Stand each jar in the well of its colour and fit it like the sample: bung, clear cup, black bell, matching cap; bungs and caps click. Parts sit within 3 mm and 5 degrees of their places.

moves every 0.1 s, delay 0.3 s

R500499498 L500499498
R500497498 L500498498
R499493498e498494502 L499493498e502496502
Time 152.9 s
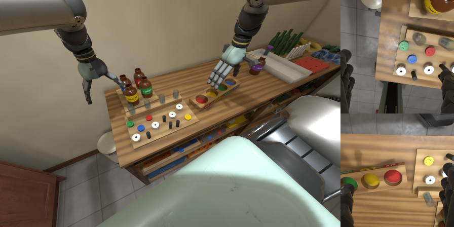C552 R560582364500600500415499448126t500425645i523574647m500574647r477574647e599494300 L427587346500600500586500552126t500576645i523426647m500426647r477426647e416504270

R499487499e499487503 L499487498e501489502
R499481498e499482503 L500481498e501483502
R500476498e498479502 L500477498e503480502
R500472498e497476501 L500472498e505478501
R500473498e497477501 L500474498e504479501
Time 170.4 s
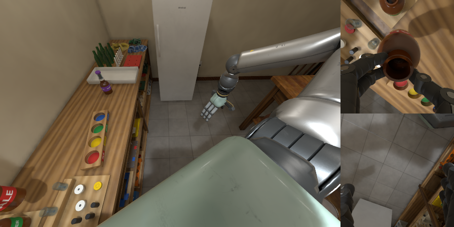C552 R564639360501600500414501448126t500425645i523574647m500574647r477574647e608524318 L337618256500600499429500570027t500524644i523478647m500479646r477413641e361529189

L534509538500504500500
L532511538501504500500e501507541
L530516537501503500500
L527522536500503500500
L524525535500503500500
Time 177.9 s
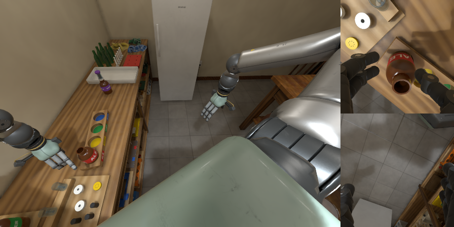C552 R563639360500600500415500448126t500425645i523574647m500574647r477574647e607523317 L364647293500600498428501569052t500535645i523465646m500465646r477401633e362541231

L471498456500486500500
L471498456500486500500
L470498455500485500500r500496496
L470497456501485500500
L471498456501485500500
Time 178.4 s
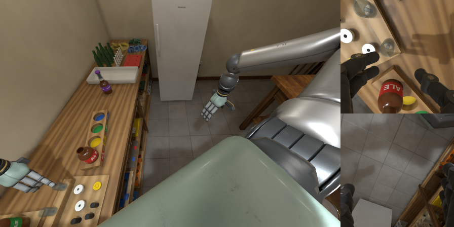C552 R563639360500600500414500448126t500425645i523574647m500574647r477574647e607523317 L346646267500600498411501546052t500535645i523465646m500465646r477402633e357542203

L472498457500485500500e504502470
L471497457500485501500r500496496
L471497457500486501500
L471498456500486500500
L471498457500486500500
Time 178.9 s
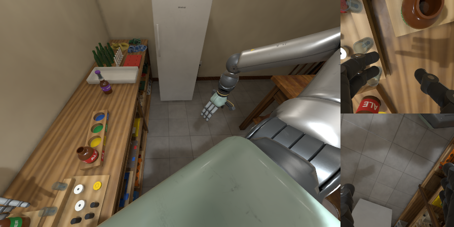C552 R563638360500600500414501448126t500425645i523574647m500574647r477574647e607523318 L329645244501600499402501519052t500535645i523465646m500465646r477402633e359544184

L471500456500486501500r500496496
L471501457500486501500
L471503456500487501500
L472505457500488501500
L474507460499489501500
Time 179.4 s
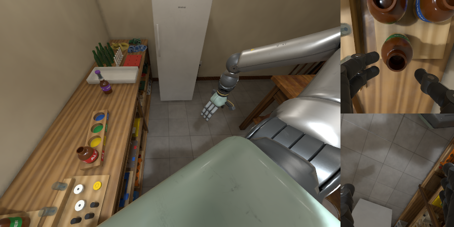C552 R563638360500600500415501448126t500425645i523574647m500574647r477574647e607523318 L313645220501600500400501492052t500535645i523465646m500465646r477403634e362549173

L476508465499490501500r500496497
L481509472500493501500
L487510480500495501500
L493507488r500496496
hold
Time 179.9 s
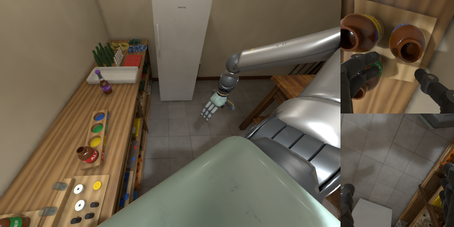C552 R563638360500600500415501448126t500425645i523574647m500574647r477574647e608523318 L299650201500600500404500473052t500535645i523465646m500465646r477402633e362551173

Lr500496497
hold
hold
L501499499r500499499
hold
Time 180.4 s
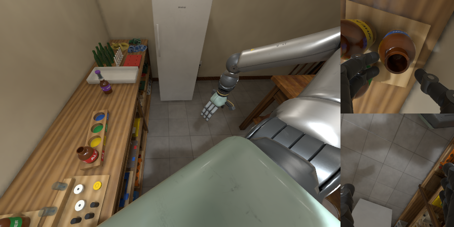C552 R563638360500600500414501448126t500425645i523574647m500574647r477574647e608523318 L297652198500600500404500471052t500535645i523465646m500465646r477400631e362551174

L502499500
hold
hold
L501505501t500499500i500501500
L500512502t500496500i500504500m500504500
L501515501t500495500i500505500e498508508
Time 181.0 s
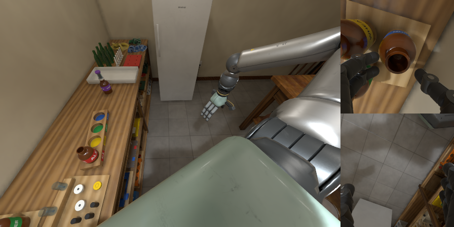C552 R563638360500600500415501448126t500425645i523574647m500574647r477574647e607523318 L297652198500600500404500471052t500535645i523465646m500465646r477398629e362551174

L501514500i500505500m500505500
L501510499t500495500i500505500m500504500
Lt500495500i500505500m500504500
Lt500495500i500505500m500504500
Lt500495500i500505500m500504500
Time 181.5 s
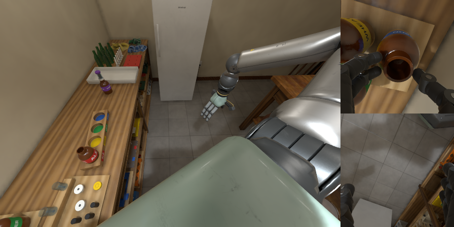C552 R563639360500600500415501448126t500425645i523574647m500574647r477574647e608523318 L297659198500600499404500471045t500532645i523470646m500469646r477398629e361554177

Lt500495500i500505500m500504500
Lt500501500i500505500m500504500
Lt500501500i500499500m500504500
Lt500499499i500501499m500499500
L501495499t500480494i500514496m500512497r500503502
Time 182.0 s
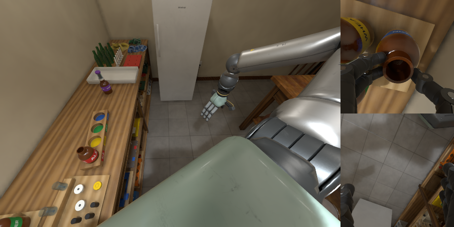C552 R563638360500600500415501448126t500425645i523574647m500574647r477574647e607523318 L297659199500600500404500471035t500527645i523475647m500475646r477398629e361554177

L501489500t500464483i500528489m500525490r500506505
L501480504t500455473i500536482m500535483r500506505
L500468510i500536482m500535483r500506505
L500458518t500458474i500537482m500536483r500506505
L500449525t500459475r500507505
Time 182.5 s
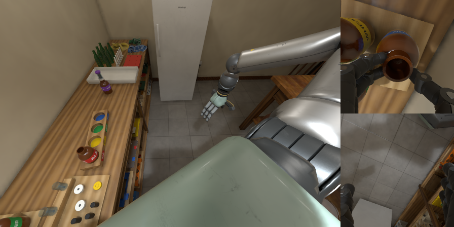C552 R564638360501600500414501448126t500425645i523574647m500574647r477574647e608523318 L297657199500600500404500471030t500524644i523477646m500476646r477401632e361554176

L500449528r500507504
L500455526r500507504
Re500501501 L501461523r500507504e496482520
L501460526r500507504e496472525
L501456531r500507504e497466530
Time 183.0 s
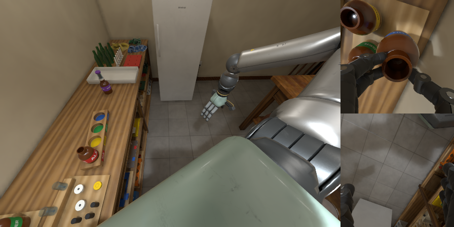C552 R564638360501600500415501448126t500425645i523574647m500574647r477574647e608523318 L296635210500600500404500471029t500523644i523476646m500476646r477411639e361549178

L502462537e498472534
L504474542e498482537
L506486547e498489541
L508493552e499494543
L513496552e500497540
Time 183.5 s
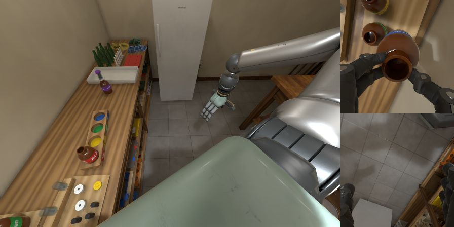C552 R564638360500600500414501448126t500425645i523574647m500574647r477574647e608523318 L296616229500600500404500471029t500523644i523476646m500476646r477420644e359534194

L518496550e502497533
L525495546e503495523
L533495542
L542495533
L548496523
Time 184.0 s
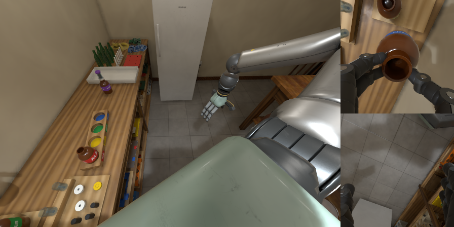C552 R564638360501600500414501448126t500425645i523574647m500574647r477574647e608523317 L302615254500600500404500471029t500523644i523476646m500476646r477420645e360532208

L551496511e501492483
L554496502e501492480
L555496493500500499500e500499477
L554497487e500503475
L552497482e501503475
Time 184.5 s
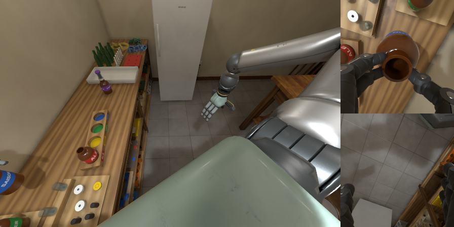C552 R564638360500600500415501448126t500425645i523574647m500574647r477574647e608523317 L329614268499600500404499471029t500523644i523476646m500476646r477420645e360529202

L551496479e503500476
L551496476e504498476
L549497475e504499477
L546497474e505498480
L541497476e505497483
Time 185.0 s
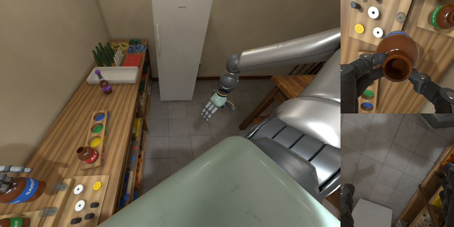C552 R564638360500600500414501448126t500425645i523574647m500574647r477574647e608523317 L354614261499600500404499471029t500523644i523476646m500476646r477420645e360530190

L534496479e504498486
L524497484e503497491
L513497491e502496497
Le501496502
hold
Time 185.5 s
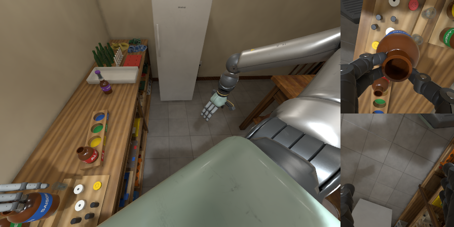C552 R563638360500600500414501448126t500425645i523574647m500574647r477574647e607524318 L375614249499600501404499471029t500523644i523476646m500476646r477420645e362531178

hold
L501498498
Lt500460476i500538481m500536482r500501500 B505497500
B514492500
B524485500
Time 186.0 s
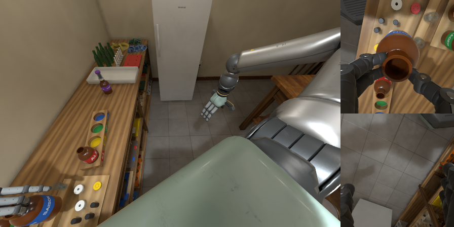C552 R563639360500600500414501448126t500425645i523574647m500574647r477574647e608524317 L377614247500600500404500471029t500523644i523476646m500476646r477420645e363531177

Lr500501500 B534479500
B543474500
L502497506499500500500 B549470500
B552468499
B554466499
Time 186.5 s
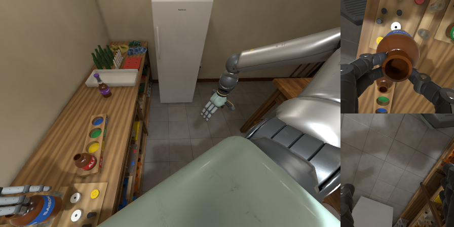C552 R563638361500600501415501448126t500425645i523574647m500574647r477574647e607524320 L377614248500600500404500471029t500523644i523477646m500476646r477422645e363530179

B554467500
B551469500
B546472500
B540476500
B531481500
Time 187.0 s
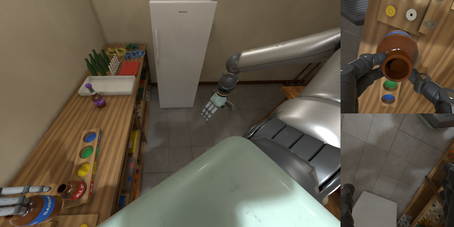C552 R563639360500600500414500448126t500425645i523574647m500574647r477574647e608523317 L377614247500600500404500471029t500523644i523477646m500476646r477422645e363531176

B521487500
B511493500
hold
hold
hold
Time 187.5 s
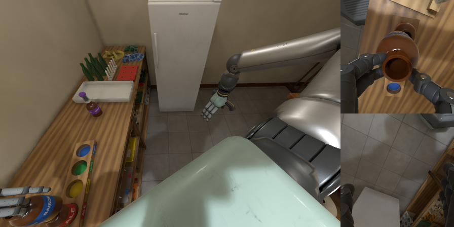C552 R564639359500600500414500448126t500425645i523574647m500574647r477574647e608523315 L377614246500600500404500471029t500523644i523477646m500476646r477422645e363531174

hold
hold
hold
hold
hold
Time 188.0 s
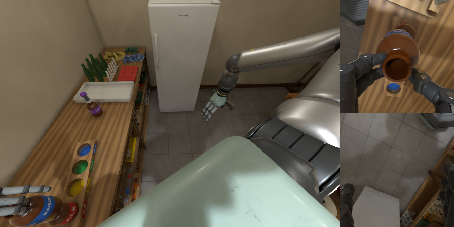C552 R563638360500600501414501448126t500425645i523574647m500574647r477574647e608524318 L377614248500600500404500471029t500523644i523477646m500477646r477422645e363531178

L501496496
hold
L498497506500497500500
L495497517500493500500
L492498526500488500500
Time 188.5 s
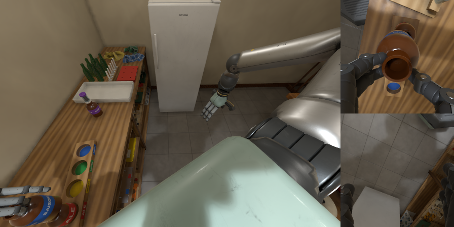C552 R563638360500600501415501448126t500425645i523574647m500574647r477574647e608524318 L377614247500600500404500471029t500523644i523477646m500477646r477422645e363531177

L490500531500484500500
L489504532500482500500
L489509532500481500500t500460477m500537481e499488538
L490512530500482501500e498496537
L490512529500482501500e497505534
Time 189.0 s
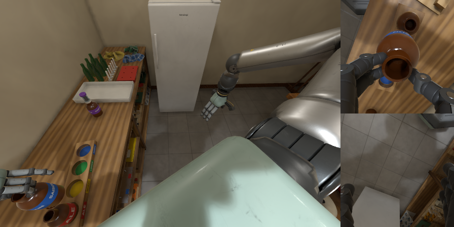C552 R563639360500600500414501448126t500425645i523574647m500574647r477574647e608524317 L372616261500600500414500449029t500523644i523477646m500477646r477422645e362523191

L490513528501481500500e499506532
L490513528501481500500
L490512528501482500500e500510531
L491512528500482500500e499516530
L490512527500481500500e501515530
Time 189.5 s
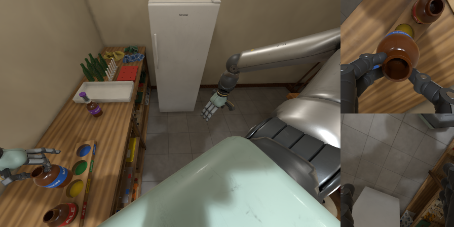C552 R563638360500600500415501448126t500425645i523574647m500574647r477574647e608523317 L367623276500600500434500425029t500523644i523477646m500477646r477422645e361524206

L490512527501482501500e504510530
L490512528501482501500e506509532
L491512529501482500500e507512533
L490513530500481500500e509514535
L489514530500481500500e511514535
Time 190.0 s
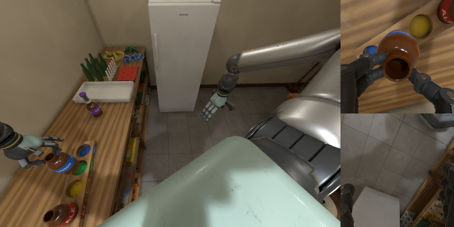C552 R564638360500600500415501448126t500425645i523574647m500574647r477574647e608523317 L361633294500600500467500405029t500523644i523477646m500477646r477422645e363531225

L489515532501482501500e514517538
L489516532501483501500e517520539
L490516528501486500500e518520536
L492515520501490500500e516518528
L496509510501494501500
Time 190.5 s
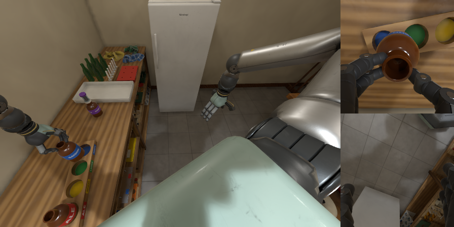C552 R564639360500600500414501448126t500425645i523574647m500574647r477574647e608523317 L356642310500600499499499400029t500523644i523477646m500477646r477422645e367538240

L499502502
hold
L500496497500500500500
hold
hold
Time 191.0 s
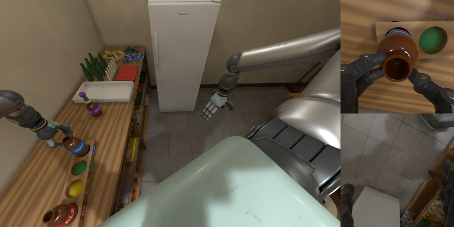C552 R564638359500600500414501448126t500425645i523574647m500574647r477574647e608523316 L353648318500600500512500401029t500523644i523477646m500477646r477422645e373545251

L500499498501500499500
L500502497503500497500
L500506496
L500509496
L501512498
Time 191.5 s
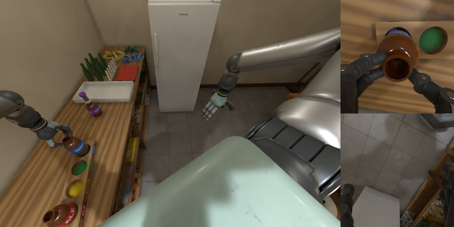C552 R564638359500600500414500448126t500425645i523574647m500574647r477574647e608523316 L353649317501600502512501401029t500523644i523477646m500477646r477422645e372546250

L501513499
L501513498
L500508499
L500504498
L501502497
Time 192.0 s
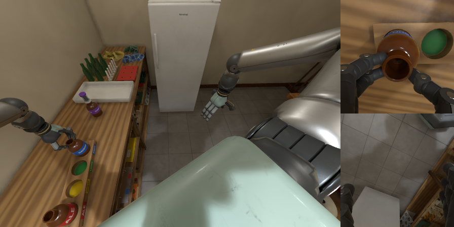C552 R564638360500600500414500448126t500425645i523574647m500574647r477574647e608523316 L353657317502600502512502401029t500523644i523477646m500477646r477422645e373551251

L501501497t500460478i500538480
hold
hold
L500497499
hold
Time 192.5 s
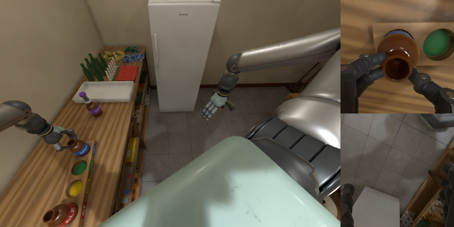C552 R563638360500600500415501448126t500425645i523574647m500574647r477574647e608523317 L352659318502600503513502401029t500523644i523477646m500477646r477422645e373552252

hold
L501497498501500500500
hold
L500497498500500500500
hold
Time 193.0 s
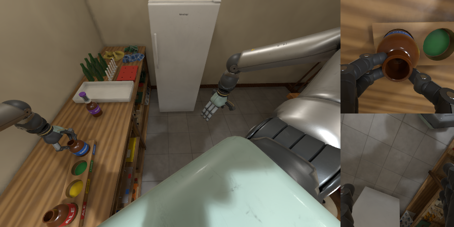C552 R564638360500600500414500448126t500425645i523574647m500574647r477574647e608523316 L352659318502600502512502401029t500524644i523477646m500477646r477422645e373552252

hold
hold
L501499498t500470487i500528488m500527488
Lt500491498i500509498m500509498
Lt500501500i500500501m500500501
Li500499500m500499500
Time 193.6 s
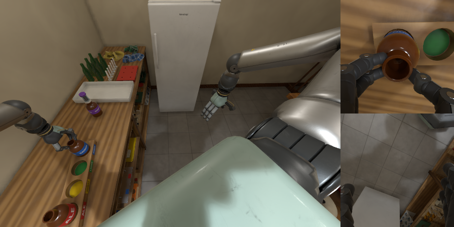C552 R564638359500600500414501448126t500425645i523574647m500574647r477574647e608523316 L352659318502600502512502401029t500524644i523477646m500477646r477422645e373552252

Lt500500499
Lt500500499i500500499m500500499
Lt500502499i500498499m500498499
Lt500507500i500493500m500493500r500491495
L500499498t500509501i500491500m500491500r500483491
Lt500507501i500494500m500494500r500485491
Lr500487492
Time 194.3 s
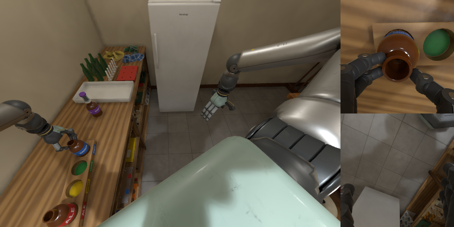C552 R563638360500600500414500448126t500425645i523574647m500574647r477574647e608523317 L352659318502600502512502401036t500527644i523473646m500473646r477422645e373552252

Lt500501500r500490492
L500498498m500501500r500491493
L501493498
L501487498
L501479498
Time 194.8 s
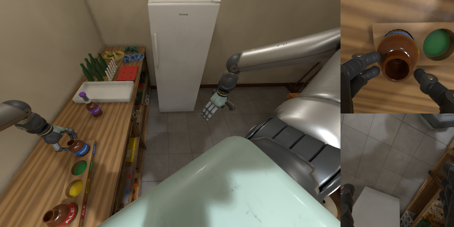C552 R563638360500600500414500448126t500425645i523574647m500574647r477574647e608523317 L352659318502600502512502401050t500534645i523467646m500466646r477402633e373552252

L501474498
L500474498
L500481497
L500490498
L500496499
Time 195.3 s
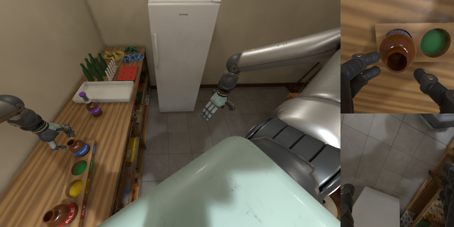C552 R563638360500600500414500448126t500425645i523574647m500574647r477574647e608523317 L353649318502600503512502401049t500534645i523467646m500467646r477398630e371546249

hold
hold
hold
hold
L500500497
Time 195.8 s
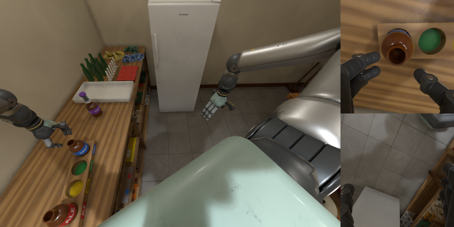C552 R563638360500600500414500448126t500425645i523574647m500574647r477574647e608523317 L353645318502600502512502401049t500534645i523467646m500467646r477398630e371545249

L499500497
hold
hold
L500499498
hold
B500500503
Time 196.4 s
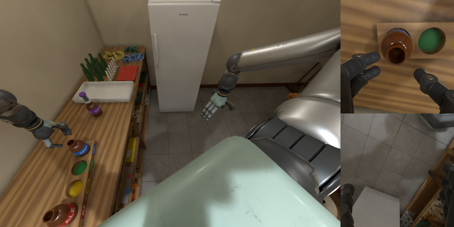C552 R563638360500600500415500448126t500425645i523574647m500574647r477574647e608523317 L352645317502600502512502401049t500534645i523467646m500467646r477398630e371545249

B501498512
B503496525
B505494537
B506493547
B507492557
B508491566
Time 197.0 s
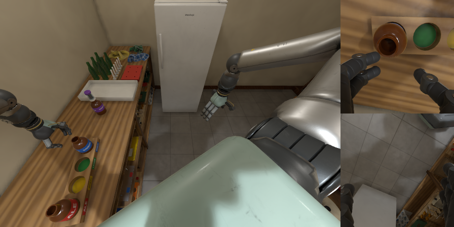C552 R563638360500600501415500448126t500425645i523574647m500574647r477574647e607523317 L352645318502600502512502401049t500534645i523467646m500467646r477398630e371545250

B509490571
B509490574
B509490577
B509490576
B509490575
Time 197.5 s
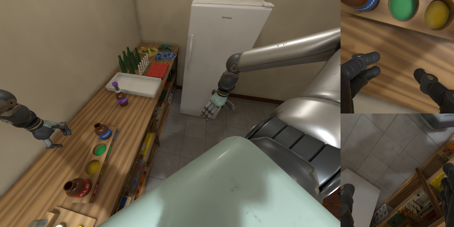C552 R563638360500600500414500448126t500425645i523574647m500574647r477574647e610523313 L352645317502600502512502401049t500534645i523467646m500467646r477398630e371545252

B509490568
B508491562
B507492555
B505494544
B504496533
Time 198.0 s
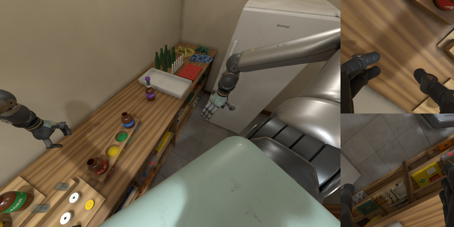C552 R564638360500600500414501448126t500425645i523574647m500574647r477574647e608523317 L352645317502600502512502401049t500534645i523467646m500467646r477398630e371545249

B502497522
hold
hold
hold
hold
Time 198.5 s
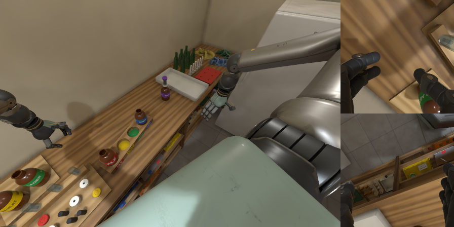C552 R564638359501600500414501448126t500425645i523574647m500574647r477574647e608523316 L353645317502600502512502401049t500534645i523467646m500467646r477398630e371545248

hold
hold
L493499490t500501500m500499500
L485498481500501500500
L477497472500502500500
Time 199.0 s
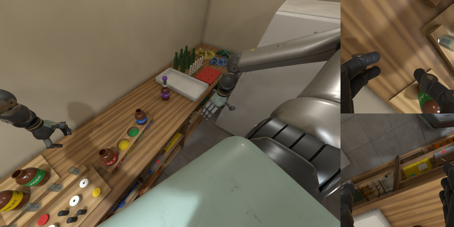C552 R563638360500600500415500448126t500425645i523574647m500574647r477574647e607523317 L352645317502600502512502401049t500534645i523467646m500467646r477398630e371545249

L472497466500502500500t500501500
L468497462500503500500
L465496459500503501500
L464496458500503501500
L465496459499503500500
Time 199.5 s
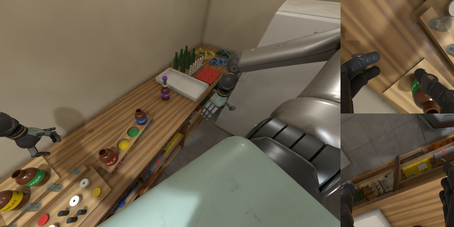C552 R563638360500600500415500448126t500425645i523574647m500574647r477574647e608523317 L340644303502600502509502400051t500535645i523467646m500466646r477398630e365543237

L465496459499503500500
L465496459500504501500
L465497458500504501500
L465498459499503501500e496508488
L466503459499503500500
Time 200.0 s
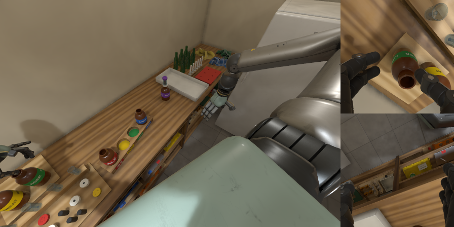C552 R563638360500600500414501448126t500425645i523574647m500574647r477574647e608523317 L322643283501600501503501400051t500535645i523467646m500466646r477398630e361543226

L466508460499503500500
L469512464500503501500
L473515468500502501500
L480516475499501501500
L487514484500501501500
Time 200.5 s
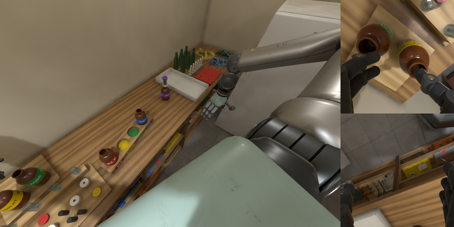C552 R564638360500600500415501448126t500425645i523574647m500574647r477574647e608523317 L301646260501600501496501400051t500535645i523467646m500466646r477398630e359548219

L494508491
L499502496
hold
hold
hold
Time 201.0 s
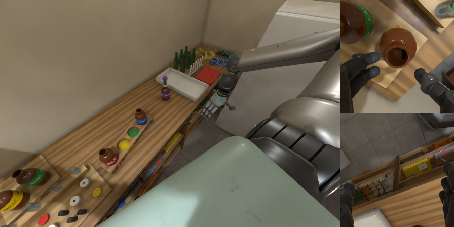C552 R564638360500600500414501448126t500425645i523574647m500574647r477574647e608523317 L294652252500600501495501400051t500535645i523467646m500466646r477398630e359554222

hold
L502499499
L503500500
hold
L502499499
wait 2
